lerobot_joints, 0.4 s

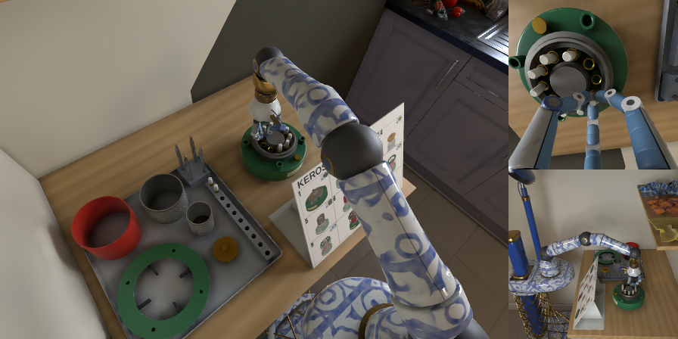R joints 7 59 -14 48 13 75 -66, 670 -135 965, -1 0 -100, 66 75 0, 10, tips 0 -13 146, 11 6 146, -11 6 146. Torso joints 572. Base. Camera 264 264 1636, 39 -37 -84, -62 -78 5
{"j1.pos": 6.7, "j2.pos": 59.4, "j3.pos": -14.4, "j4.pos": 47.9, "j5.pos": 12.9, "j6.pos": 74.5, "j7.pos": -66.5, "grip.pos": 7, "thumb_x.pos": 0.0, "thumb_y.pos": -12.7, "thumb_z.pos": 146.0, "index_x.pos": 11.3, "index_y.pos": 5.8, "index_z.pos": 146.2, "middle_x.pos": -11.4, "middle_y.pos": 6.4, "middle_z.pos": 145.9, "t1.pos": 571.7, "forward.pos": 0.0, "left.pos": 0.0, "turn_left.pos": 0.0}

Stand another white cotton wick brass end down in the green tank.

{"j1.pos": 5.8, "j2.pos": 56.4, "j3.pos": -14.9, "j4.pos": 46.3, "j5.pos": 12.6, "j6.pos": 79.1, "j7.pos": -62.9, "grip.pos": 11, "thumb_x.pos": 0.0, "thumb_y.pos": -16.1, "thumb_z.pos": 146.0, "index_x.pos": 13.3, "index_y.pos": 6.8, "index_z.pos": 146.2, "middle_x.pos": -13.4, "middle_y.pos": 7.4, "middle_z.pos": 145.9, "t1.pos": 571.7, "forward.pos": 0.0, "left.pos": 0.0, "turn_left.pos": 0.0}
